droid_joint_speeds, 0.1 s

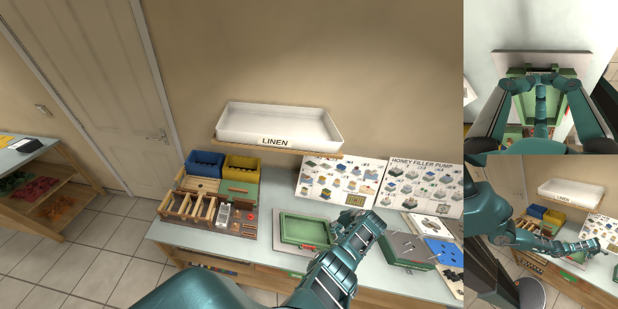R joints 1 43 49 16 -56 162, 655 29 938, -5 8 -100, -97 -26 3, 2, tips 0 -8 152, 6 4 152, -12 7 153. Torso joints 791. Base. Head 55 42. Camera 78 69 1693, 43 61 -67, 82 -57 0

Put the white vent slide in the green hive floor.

[0.00, 0.00, 0.00, 0.00, 0.00, 0.00, 1.00, 0.000, 0.000, 0.000, 0.000, 0.000, 0.000, 0.000, 0.000, 0.000, 0.000, 0.000, 0.000, 0.00, 0.00, 0.00]
